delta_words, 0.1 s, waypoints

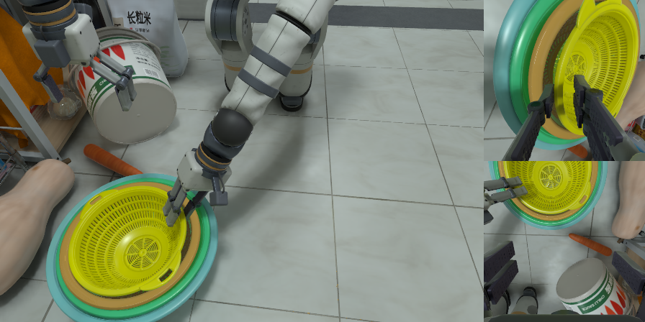R -271 362 456, 0 100 0, -99 0 10, 120. L -143 568 354, -51 84 -21, -77 -55 -33, 25. Camera 712, -2 76 65, 100 3 0

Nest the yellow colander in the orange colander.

R left 18 down 34 away 17 tipaway 1 ccw 7 tipright 1 close 40 L right 17 up 26 away 9 tipaway 0
